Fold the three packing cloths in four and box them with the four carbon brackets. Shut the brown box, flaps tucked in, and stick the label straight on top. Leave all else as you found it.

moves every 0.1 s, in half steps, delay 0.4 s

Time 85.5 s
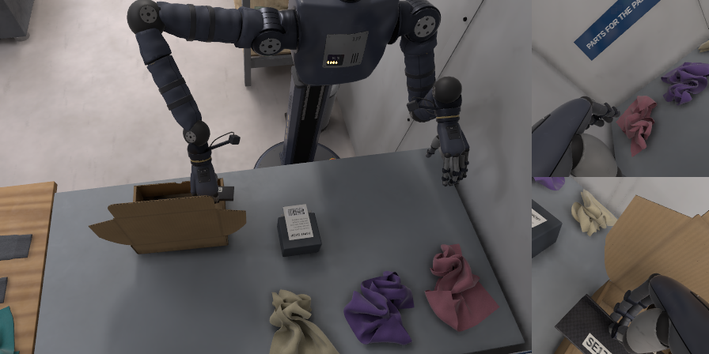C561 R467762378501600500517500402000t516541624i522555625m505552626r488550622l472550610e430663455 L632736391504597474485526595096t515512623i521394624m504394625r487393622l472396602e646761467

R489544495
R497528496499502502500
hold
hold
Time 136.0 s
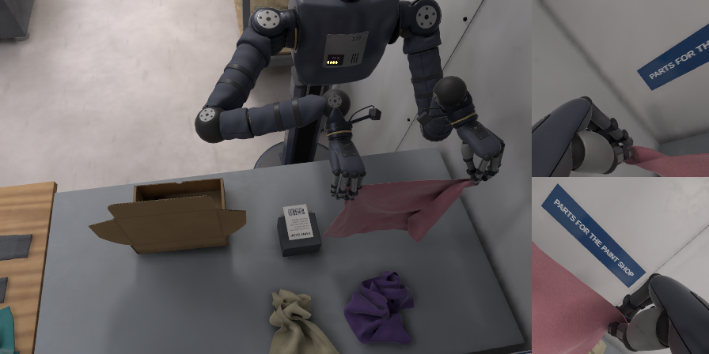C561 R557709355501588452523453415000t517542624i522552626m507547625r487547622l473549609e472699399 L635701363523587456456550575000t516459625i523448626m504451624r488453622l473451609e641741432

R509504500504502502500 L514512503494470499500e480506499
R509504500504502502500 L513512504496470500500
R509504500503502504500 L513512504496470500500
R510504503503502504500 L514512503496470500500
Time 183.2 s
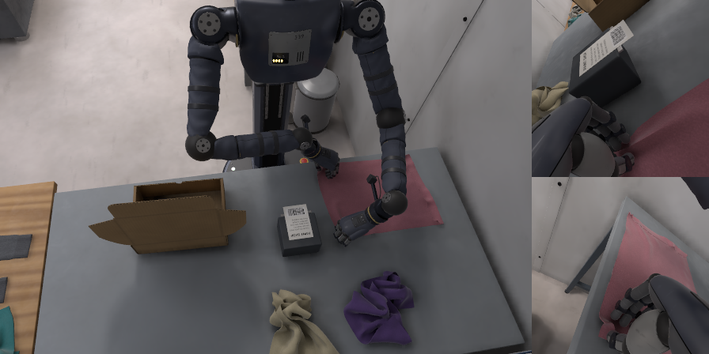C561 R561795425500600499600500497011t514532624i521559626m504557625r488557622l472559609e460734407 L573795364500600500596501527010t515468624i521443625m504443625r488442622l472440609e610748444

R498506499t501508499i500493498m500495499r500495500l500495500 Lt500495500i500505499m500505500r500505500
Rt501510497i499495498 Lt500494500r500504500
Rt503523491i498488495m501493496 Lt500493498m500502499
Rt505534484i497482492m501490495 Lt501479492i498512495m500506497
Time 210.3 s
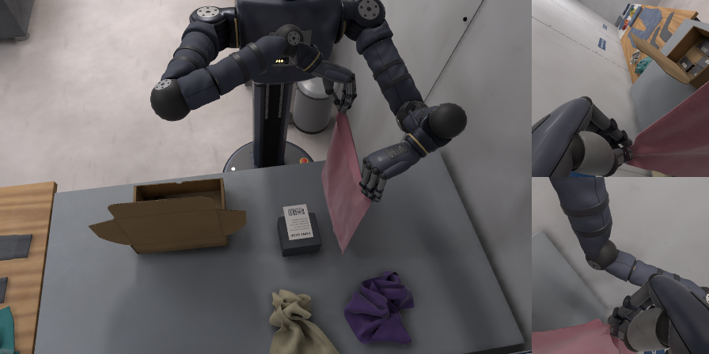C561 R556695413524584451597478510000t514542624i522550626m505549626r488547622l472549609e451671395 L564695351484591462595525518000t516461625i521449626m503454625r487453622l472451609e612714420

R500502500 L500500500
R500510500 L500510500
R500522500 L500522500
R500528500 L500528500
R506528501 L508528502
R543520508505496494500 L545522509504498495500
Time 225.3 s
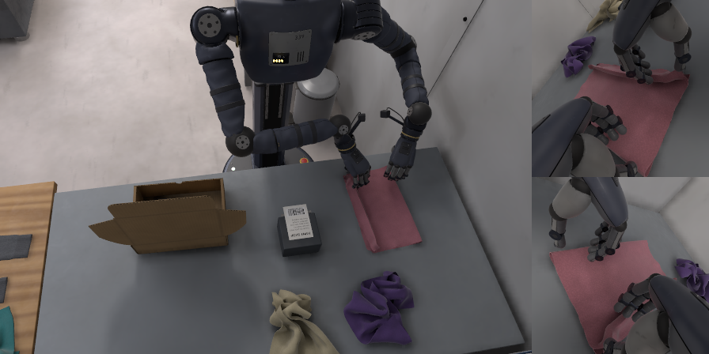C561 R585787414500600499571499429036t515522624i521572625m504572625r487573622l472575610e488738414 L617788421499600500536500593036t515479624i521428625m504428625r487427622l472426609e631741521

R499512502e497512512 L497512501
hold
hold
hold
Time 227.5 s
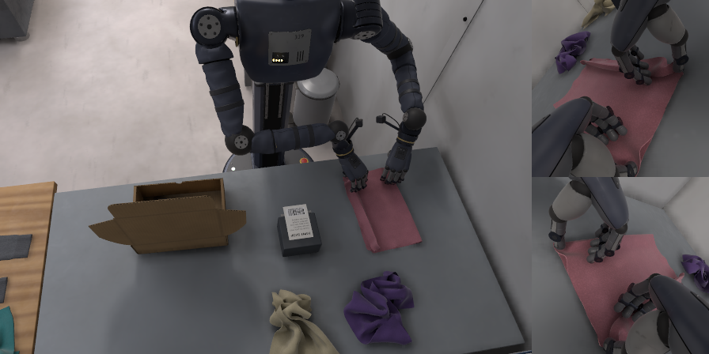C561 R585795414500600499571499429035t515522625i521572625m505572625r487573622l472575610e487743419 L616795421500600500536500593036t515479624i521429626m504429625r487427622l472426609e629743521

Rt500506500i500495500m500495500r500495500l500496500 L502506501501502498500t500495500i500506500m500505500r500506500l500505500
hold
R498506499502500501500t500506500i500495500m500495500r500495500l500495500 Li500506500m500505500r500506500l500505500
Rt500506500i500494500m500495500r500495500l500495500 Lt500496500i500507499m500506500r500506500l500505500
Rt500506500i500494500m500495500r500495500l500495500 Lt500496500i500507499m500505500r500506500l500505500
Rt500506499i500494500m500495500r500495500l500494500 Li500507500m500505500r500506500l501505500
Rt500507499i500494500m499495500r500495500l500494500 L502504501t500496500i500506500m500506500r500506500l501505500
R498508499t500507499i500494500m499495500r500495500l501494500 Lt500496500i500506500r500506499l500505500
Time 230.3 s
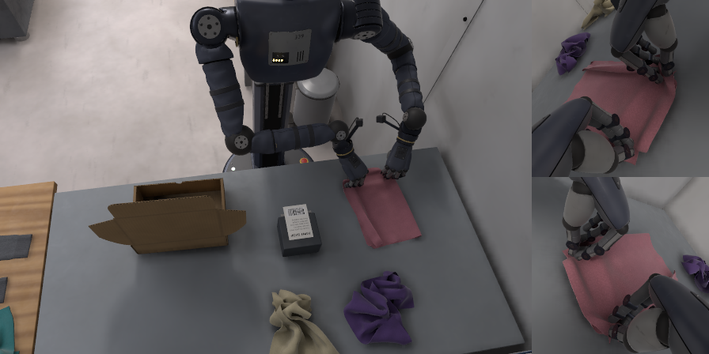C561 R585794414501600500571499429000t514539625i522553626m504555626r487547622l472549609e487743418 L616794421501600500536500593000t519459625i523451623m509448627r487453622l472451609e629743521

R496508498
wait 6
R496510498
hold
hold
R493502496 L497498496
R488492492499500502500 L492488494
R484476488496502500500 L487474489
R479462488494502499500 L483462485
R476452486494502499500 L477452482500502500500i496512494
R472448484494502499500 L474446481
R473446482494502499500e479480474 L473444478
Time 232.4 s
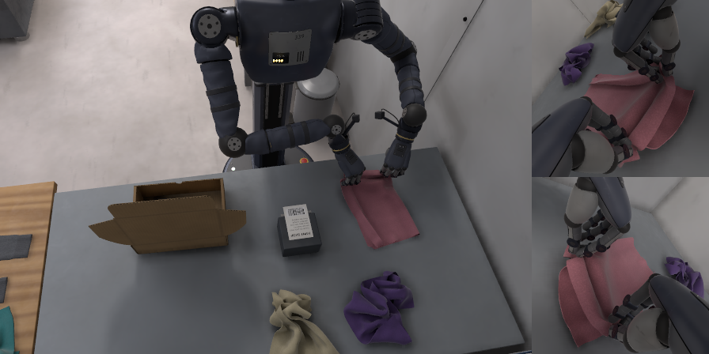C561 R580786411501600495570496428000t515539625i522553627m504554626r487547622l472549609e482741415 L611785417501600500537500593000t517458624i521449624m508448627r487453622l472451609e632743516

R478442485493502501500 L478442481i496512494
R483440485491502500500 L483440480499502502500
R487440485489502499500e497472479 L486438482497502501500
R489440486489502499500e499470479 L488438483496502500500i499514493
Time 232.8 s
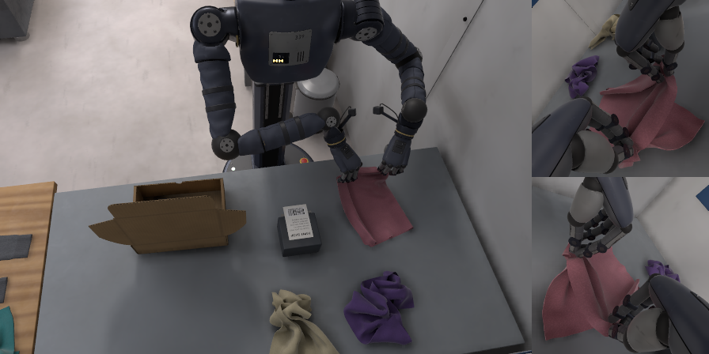C561 R574772406502599489569491428000t514539625i522553627m504554626r487547622l472549609e477737410 L605772412501600500538500592000t518458625i524450624m508448628r487453622l472451609e635743508

R490438488489502499500e501470480 L490438484494502499500
R490438488489502499500 L492438485494502499500
R491440487489500499500 L492438485494502499500
R491438487490500497500 L492438485494502499500e509486453
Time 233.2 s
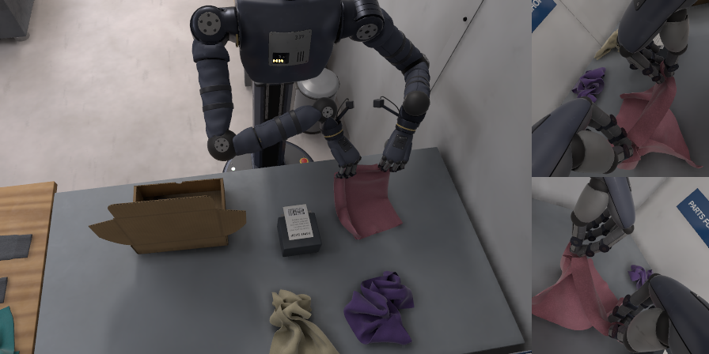C561 R570760402502598483568486428000t514539625i522553627m504554626r487547622l472549609e476732406 L601759408500600499539501592000t518458625i521449624m508449627r487453622l472451609e638742498

R491438487490502497500 L492438485e507486450
R491438487489502499500 L491438482496502500500
R493440488489502499500 L491438482494502499500
R492446489491502500500 L494444486
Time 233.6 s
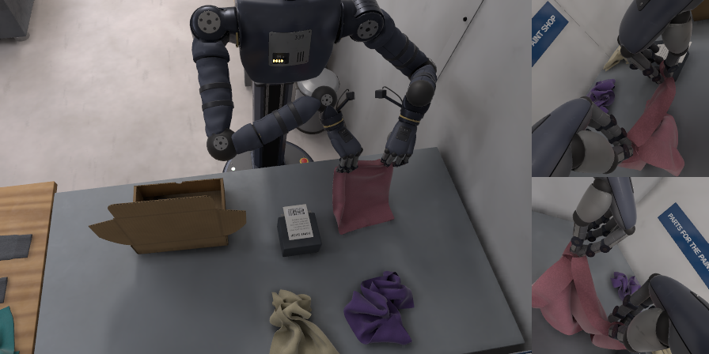C561 R568746399503597475567480428000t514539625i522553627m504554626r487547622l472549609e476726402 L599746404501600495540505591000t517458625i520449624m508449627r487453622l472451609e642739489

R494452490492500498500 L495452488496500500500
R495464493494500499500 L495464491
R494476495496500500500 L495474496498502499500
R496486498 L497486496
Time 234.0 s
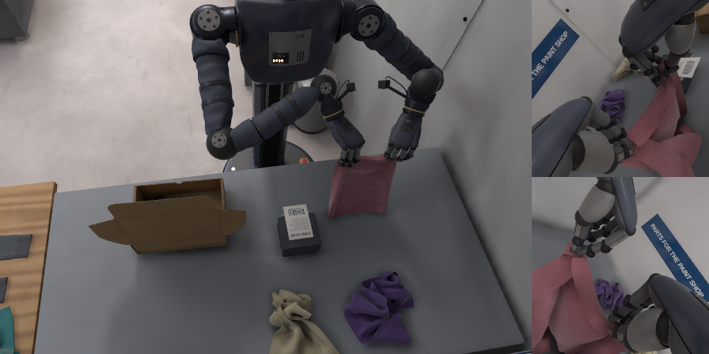C561 R566733396504595468566473429000t514539625i522553627m504555626r487547622l472549609e477719399 L597733401501600491542508591000t517458625i520449624m508449627r487453622l472451609e643735478

hold
L500500500
hold
hold
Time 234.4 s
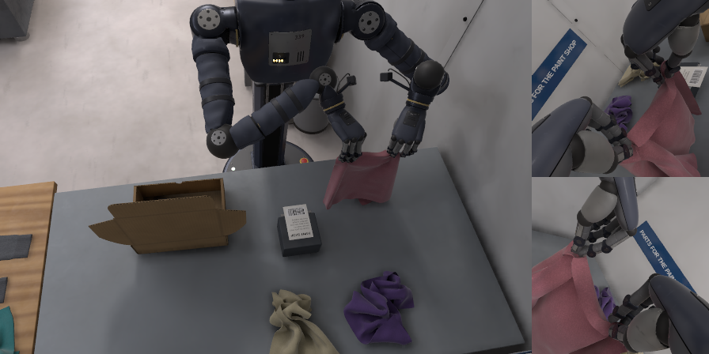C561 R565725394504593463565470431000t514539625i522553627m504555626r487547622l472549609e477715398 L596725399502599489542510590000t517458625i520449624m508449627r487453622l472451609e644731471

hold
hold
R500500500
hold
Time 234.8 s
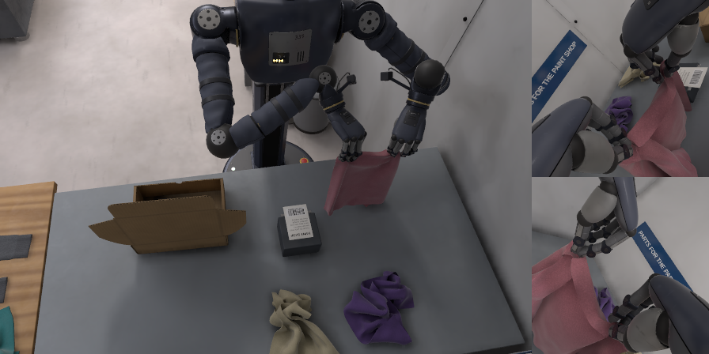C561 R565724394504593463565469431000t514539625i522553627m504555626r487547622l472549609e477715398 L596724398502599489542509590000t517458625i520449624m508449627r487453622l472451609e644731471

hold
hold
hold
hold
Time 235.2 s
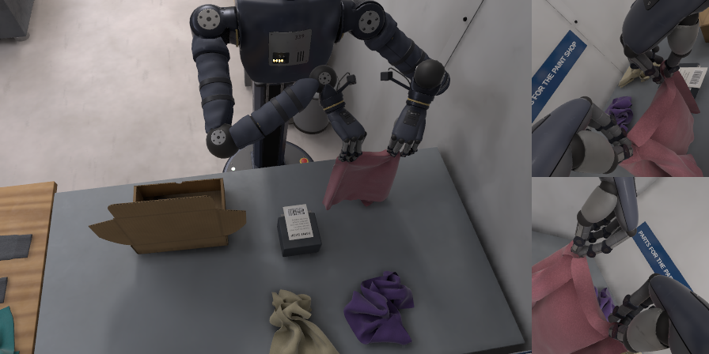C561 R565724394504593463565469431000t514539625i522553627m504555626r487547622l472549609e477715398 L596724398502599489542509590000t517458625i520449624m508449627r487453622l472451609e644731471

hold
hold
hold
hold
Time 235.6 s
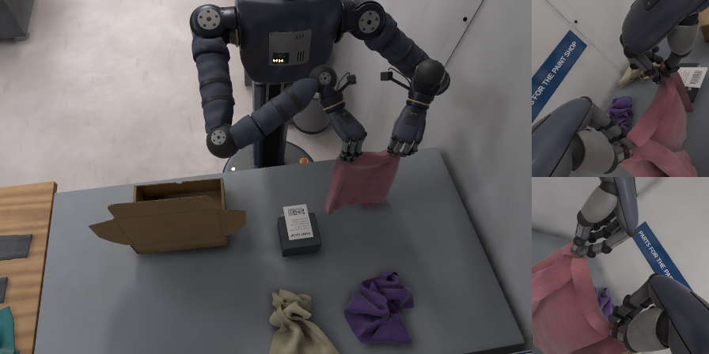C561 R565724394504593463565469431000t514539625i522553627m504555626r487547622l472549609e477715398 L596724398502599489542509590000t517458625i520449624m508449627r487453622l472451609e644731471

hold
hold
hold
hold
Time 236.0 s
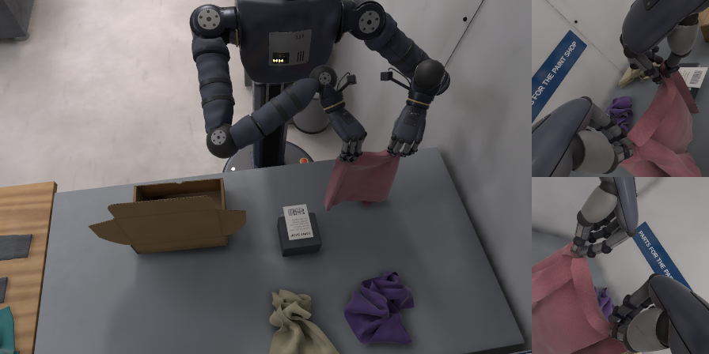C561 R565724394504593463565469431000t514539625i522553627m504555626r487547622l472549609e477715398 L596724398502599489542509590000t517458625i520449624m508449627r487453622l472451609e644731471

hold
hold
hold
hold
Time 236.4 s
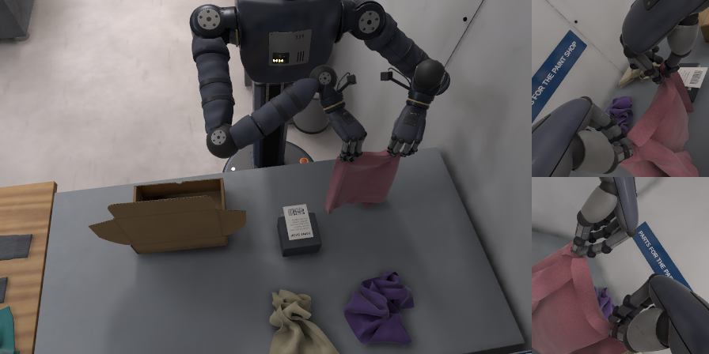C561 R565724394504593463565469431000t514539625i522553627m504555626r487547622l472549609e477715398 L596724398502599489542509590000t517458625i520449624m508449627r487453622l472451609e644731471

hold
hold
hold
hold
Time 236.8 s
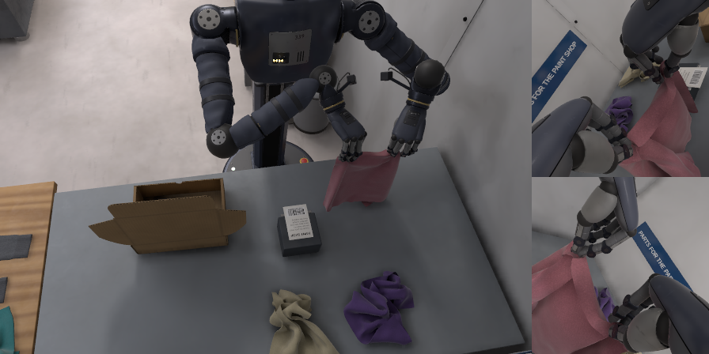C561 R565724394504593463565469431000t514539625i522553627m504555626r487547622l472549609e477715398 L596724398502599489542509590000t517458625i520449624m508449627r487453622l472451609e644731471

hold
hold
hold
hold
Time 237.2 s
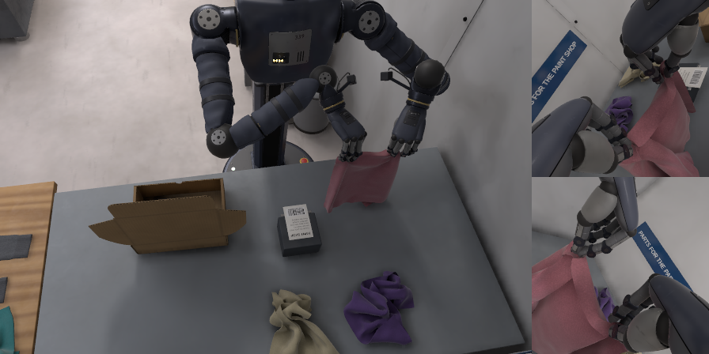C561 R565724394504593463565469431000t514539625i522553627m504555626r487547622l472549609e477715398 L596724398502599489542509590000t517458625i520449624m508449627r487453622l472451609e644731471

hold
hold
hold
R501500498 L501500498
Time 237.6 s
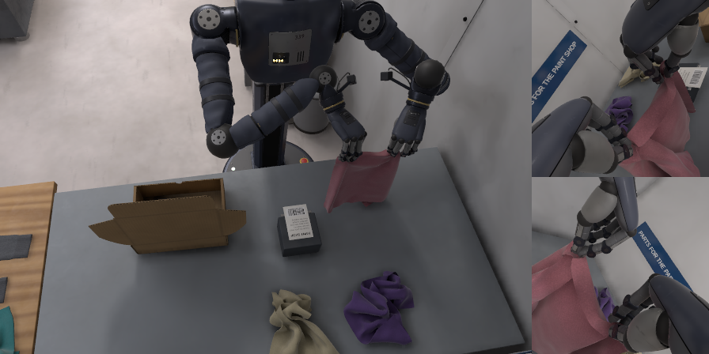C561 R565724394504593463565469431000t514539625i522553627m504555626r487547622l472549609e477715398 L596724398502599489542509590000t517458625i520449624m508449627r487453622l472451609e644731471

R503500490498500499500 L504498493497498501500
R507498481e497492496 L507498481494498499500
R511496468498502499500e498488495 L512498470492500498500
R517494457496500498500e500486496 L516496459490502497500
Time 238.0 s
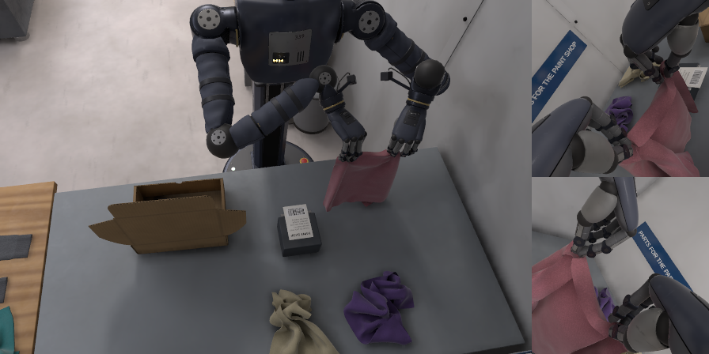C561 R565724394504593463565469431000t514539625i522553627m504555626r487547622l472549609e477715398 L596724398502599489542509590000t517458625i520449624m508449627r487453622l472451609e644731471

R521494448494500499500 L521494448487500498500
R524494443494500499500 L524494443485500499500
R525494439495500497500 L525494441485500499500
R525492439495500497500 L525494441486500497500
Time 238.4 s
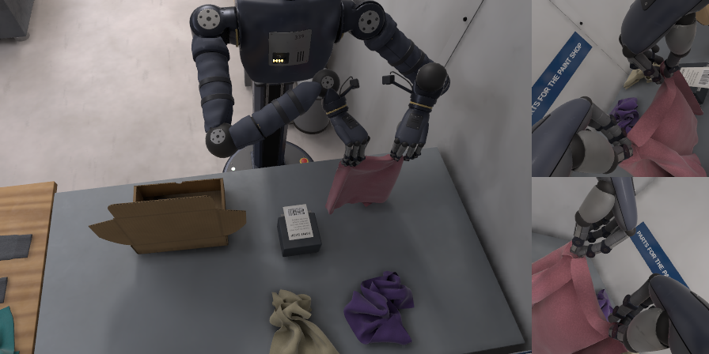C561 R567724389505592462565468431000t514539625i522553627m504555626r487547622l472549609e477714397 L598724394502599484542513590000t517458625i520449624m508449627r487453622l472451609e644731470

R525494439492500498500 L525496441484498497500
R525500441 L523500444486500497500
R522518460e508500502 L520518463489500499500
R518538482503498499500e505510504 L517538484
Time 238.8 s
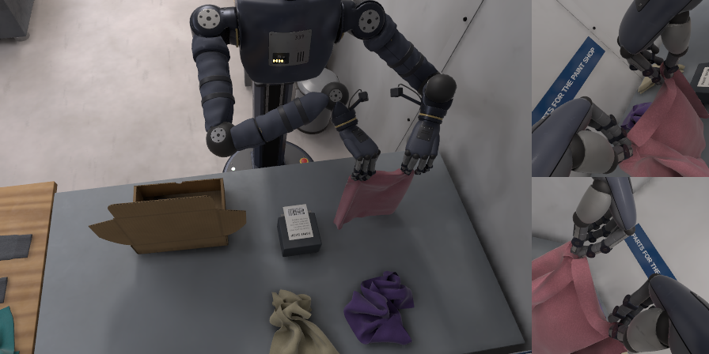C561 R571723378505591459564466432000t514539625i522553627m504555626r487547622l472549609e478712397 L602723383503597476543521588000t517458625i520449624m508449627r487453622l472451609e642732467

R509550509509498500500 L508552511502500501500e493524532
R501554530513498502500 L499554529508500502500e496522536
R497552538513498502500 L495554538511500501500
R494554539513500502500 L495552538511500501500
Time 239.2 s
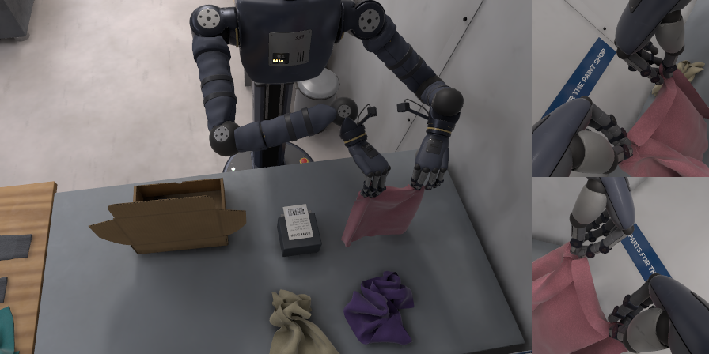C561 R577725366505590456564463433000t514539625i522553627m504555626r487547622l472549609e480710397 L608725371504594467543528586000t517458625i520449624m508449627r487453622l472451609e641733464

R495554538513500502500 L495554538511500501500
R497554538513498502500 L495556538513500502500
R497554538513498502500 L497554538513500502500
R495554538513498502500e497524512 L495554538513500502500
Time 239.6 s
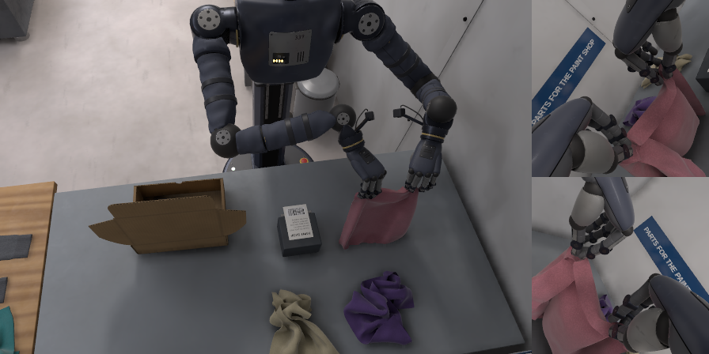C561 R578736372505593464566470431000t514539625i522553627m504555626r487547622l472549609e480716398 L608736377504596472543524587000t517458625i520449624m508449627r487453622l472451609e640738472

R495554538513498502500 L495554538513500502500
R495554538514498503500 L495554538513500502500
R497554538513500504500 L495554538511500501500
R497552538512500503500 L496554540509500500500e490512544
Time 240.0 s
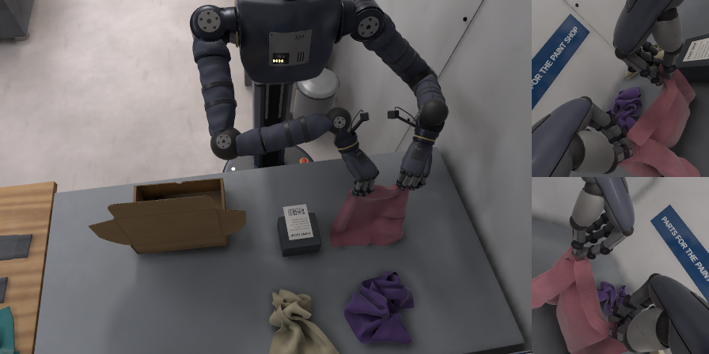C561 R577748381504596473567477429000t514539625i522553627m504555626r487547622l472549609e479723401 L607748385502598480542517589000t517458625i520449624m508449627r487453622l472451609e640740481

R496552540508498502500 L495554542506500501500
R493552541508498502500 L493552541506500501500
R493552541509498500500 L493552541506500501500
R493552541509498500500e492524516 L493552541506500501500
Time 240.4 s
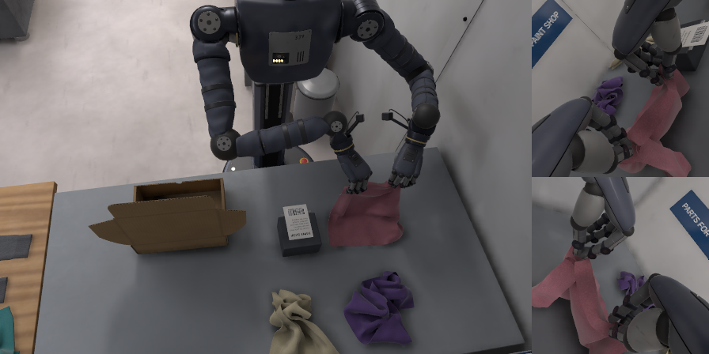C561 R576760389502598482567485428000t514539625i522553627m504555626r487547622l472549609e478728404 L606760393502599488542510590000t517458625i520449624m508449627r487453622l472451609e639741490

R495552542508498502500 L493552541
R495550542508498502500 L493552541504500500500
R494552544510498503500 L493552541506500501500
R493550541508498502500 L493550541506500501500
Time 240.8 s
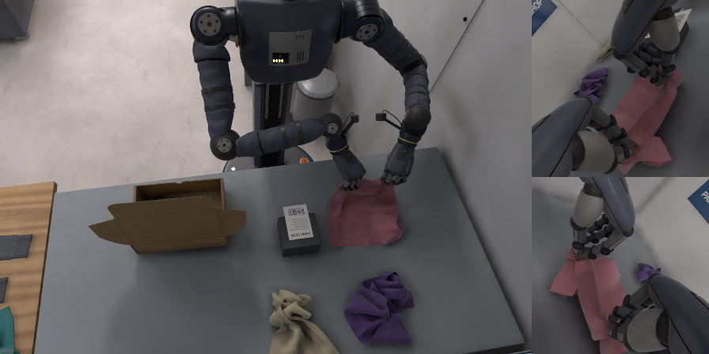C561 R575771398502599489569490428000t514539625i522553627m504555626r487547622l472549609e477735408 L605771402501600493542506591000t517458625i520449624m508449627r487453622l472451609e637743500

R493546537508498502500 L494546539504500500500
R494540530506498501500 L495540533504500500500
R495532524506500501500 L495530524
R497522516504500500500e497506505 L497522516502500501500
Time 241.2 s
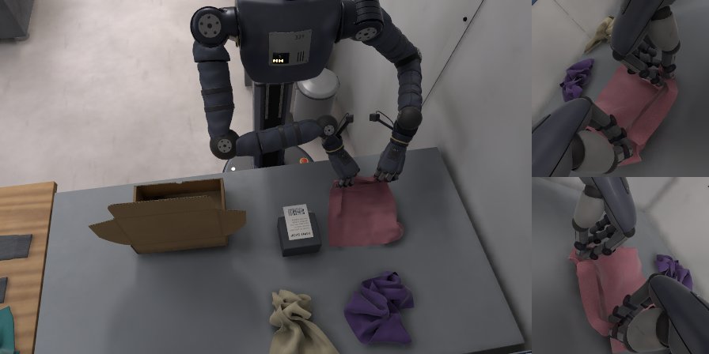C561 R574782407501600495570496428000t514539625i522553627m504555626r487547622l472549609e476740413 L604782411500600497542503591000t517458625i520449624m508449627r487453622l472451609e634743509

R498510508 L498512508
hold
hold
R500500500
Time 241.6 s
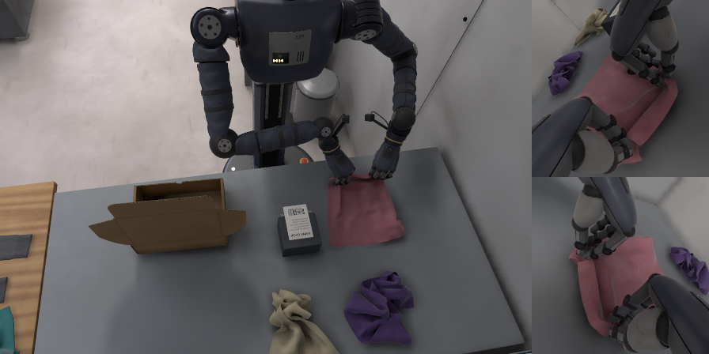C561 R573790414500600500570500429000t514539625i522553627m504555626r487547622l472549609e475745417 L603790418500600499542501591000t517458625i520449624m508449627r487453622l472451609e632743516

Rt505536482i496477489 Lt502468483i499513494
Rt503525489i498486494m501496497r500506501l499505501 Lt501479489i500506497m497506495r500494500l499494501
Rt501501497i499504499m500508499r499516501l498513502 Lt499501498i501490501m497493498r499485501l498486501
Rt500484500i499515500m500511499r500522500l499519501 Lt498518500i501484501m498481499r499477500l500479500
Rt500481500i499518499m500515499l501519499 Lt498524501m499484499r500482500
Rt500482501i499516499r501510499l502512499 Lt499520501i500487500m499486499r501490499
Rt500493500i499507499m500506500r500505499l501507499 Lt500508500i500493500m499494499r501496499l501494499
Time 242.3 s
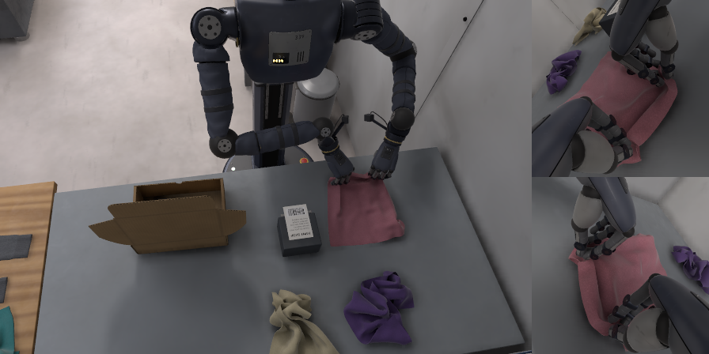C561 R573791414500600500570500429000t515539625i523553627m504555626r487548622l472550609e475745417 L602791418500600499542501591000t517458624i520449624m507449627r487452622l472450609e631743517

Rt500499500 Lt500501500
Ri500499500r500501500l500501500
hold
Lm500501500
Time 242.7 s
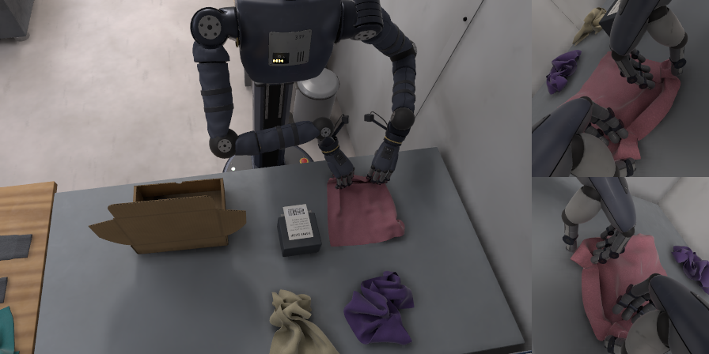C561 R573791414500600500570500429028t515525625i522568626m504568625r487569622l471570610e475745417 L603791418500600499542501591027t515475624i521434625m505432626r487430622l472430610e631743517

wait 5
R500490500 L502488501
R498478499500498500500 L502472501500502500500e508494497
R498466499500496500500 L501454498500504500500e515490492
R496460498500496500500 L501444494500506500500e522486482
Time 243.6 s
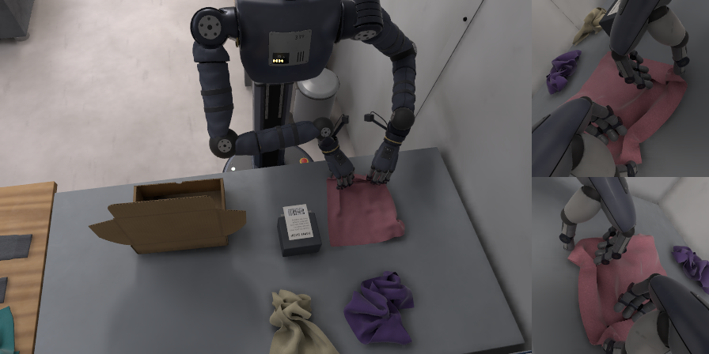C561 R573791414500600500570500429035t515522625i521571625m504572625r487572622l472574609e475745417 L603791418500600499542501591035t515478624i521429625m504429625r487428621l472426609e631743517

R494460499500492500500 L497446479503510499500
R492468498500488500500 L493456463503514499500
R493478496500484500500 L489470450500520500500
R492486498500482500500 L487484445499526502500
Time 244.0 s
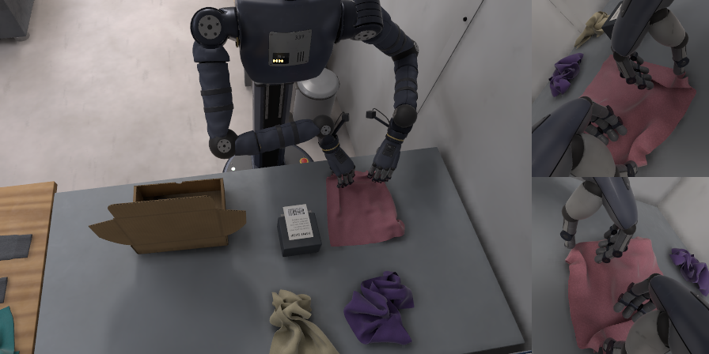C561 R572787414500600500571500430035t515522625i521571625m504572625r487572622l472574609e475744415 L603786418500600499543501590035t515478624i521429625m504429625r487428621l472426609e633742516

R491492500500480500500 L486488438500530500500
R491492500500480500500 L483488429500530500500
R491494500502478501500 L481488426500530500500
R492496498502478501500 L481488426499530502500
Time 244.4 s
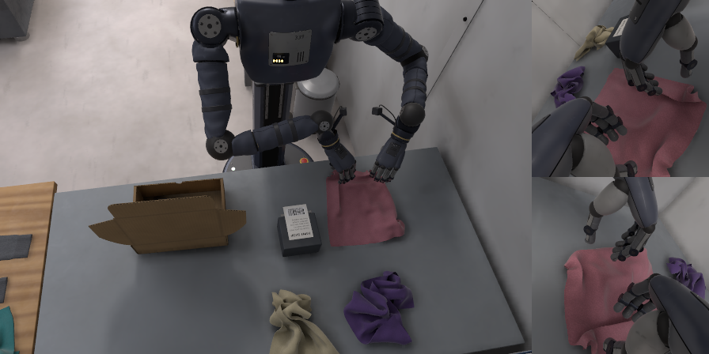C561 R571780414500600500576499435035t515522625i521571625m504572625r487572622l472574609e473741412 L602777413500600500550500586035t515478624i521429625m504429625r487428621l472426609e639740506

R492496498500480500500e485480486 L482488427499530502500
R491498500500480500500 L484488428500528500500
R491498500500480500500 L479492434500528500500
R491500500500478500500 L472498439498528499500
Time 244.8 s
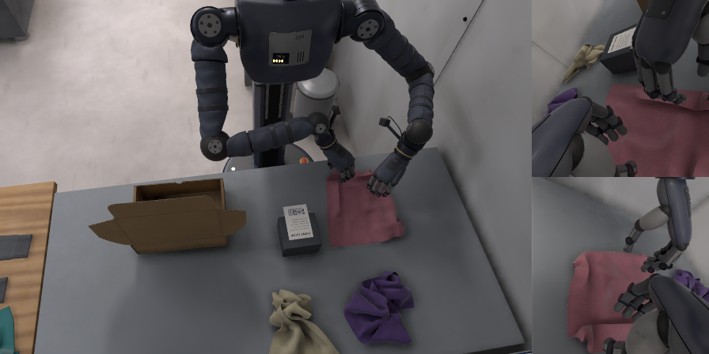C561 R569778414500600500586500448035t515522625i521571625m504572625r487572622l472574609e469738409 L598774397500600500570499572035t515478624i521429625m504429625r487428621l472426609e639741486

R491500500500476500500 L458506444498524499500
R491502500500476500500 L445514444500520500500
R491504500500476500500 L437522447499518502500
R491506500501476498500 L435524450497520501500
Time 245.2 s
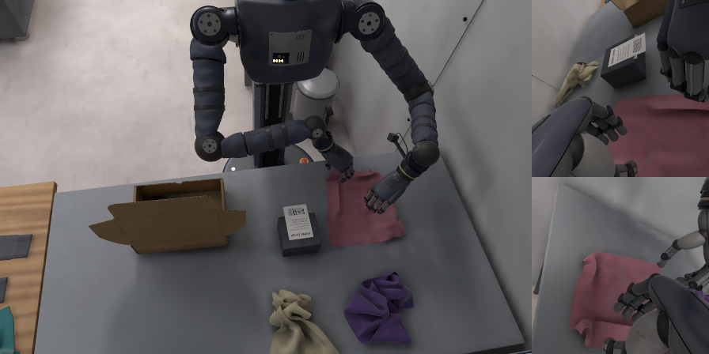C561 R568778414500600500592500462035t515522625i521571625m504572625r487572622l472574609e466734407 L594772382500600501584500555035t515478624i521429625m504429625r487428621l472426609e634742466

R493506501503476499500 L439522457498518499500
R495506502502478501500 L447518463500516500500
R496504500500484500500 L461514474500512500500
R498502499500490500500 L473510482498508499500
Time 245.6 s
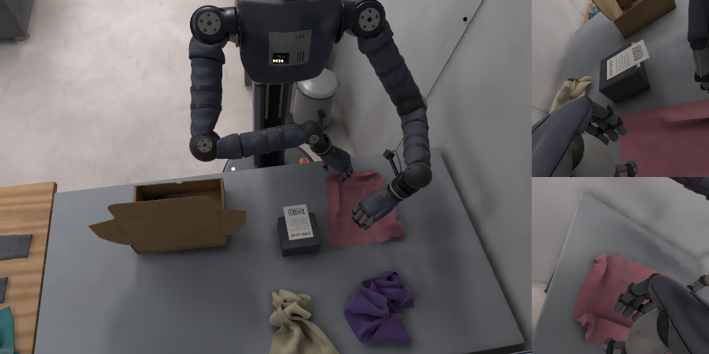C561 R566778414500600499598500479035t515522625i521571625m504572625r487572622l472574609e463731405 L583775370500600501592500540035t515478624i521429625m504429625r487428621l472426609e625742451

L487504491
R499500502
hold
hold
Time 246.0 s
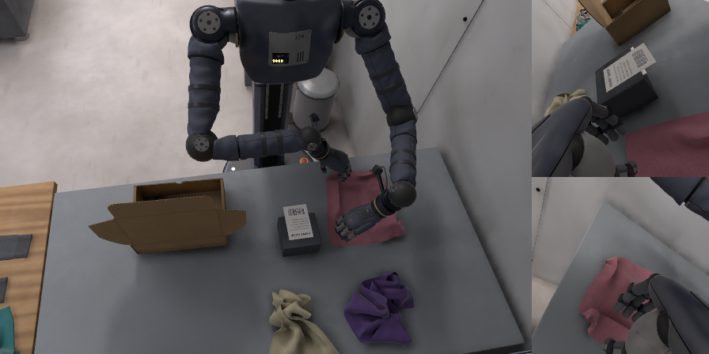C561 R564779414500600500600500494035t515522625i521571625m504572625r487572622l472574609e461728403 L572779362500600501596500529035t515478624i521429625m504429625r487428621l472426609e615741441

R501504503 L498506499500502500500
R504508506500504500500 L497510496
R506514510500506500500 L495516496500504500500
R507520512500508500500 L495522496499506502500
